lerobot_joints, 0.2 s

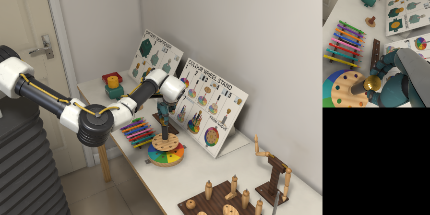R joints 5 64 90 90 -69 -48, 420 -486 987, -1 0 -100, 72 69 -1, 25, tips 13 28 124, 24 68 125, 6 68 125, -10 40 61, -21 39 55. Torso joints 451. Base. Camera -479 -1055 1746, 70 45 -55, 52 -86 -5
{"j1.pos": 4.6, "j2.pos": 64.2, "j3.pos": 89.7, "j4.pos": 90.4, "j5.pos": -68.7, "j6.pos": -48.0, "grip.pos": 26, "thumb_x.pos": 13.1, "thumb_y.pos": 27.9, "thumb_z.pos": 123.9, "index_x.pos": 24.0, "index_y.pos": 67.8, "index_z.pos": 125.3, "middle_x.pos": 6.4, "middle_y.pos": 67.6, "middle_z.pos": 124.8, "ring_x.pos": -9.6, "ring_y.pos": 39.9, "ring_z.pos": 60.5, "little_x.pos": -20.9, "little_y.pos": 39.4, "little_z.pos": 54.7, "t1.pos": 450.6, "forward.pos": 0.0, "left.pos": 0.0, "turn_left.pos": 0.0}

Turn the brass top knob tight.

{"j1.pos": -10.0, "j2.pos": 73.3, "j3.pos": 99.7, "j4.pos": 84.2, "j5.pos": -47.8, "j6.pos": -21.0, "grip.pos": 10, "thumb_x.pos": 17.3, "thumb_y.pos": 39.6, "thumb_z.pos": 121.3, "index_x.pos": 23.0, "index_y.pos": 61.5, "index_z.pos": 123.8, "middle_x.pos": 6.3, "middle_y.pos": 61.5, "middle_z.pos": 123.2, "ring_x.pos": -9.7, "ring_y.pos": 40.1, "ring_z.pos": 58.8, "little_x.pos": -20.9, "little_y.pos": 40.0, "little_z.pos": 52.7, "t1.pos": 450.6, "forward.pos": 0.0, "left.pos": -0.1, "turn_left.pos": 0.0}
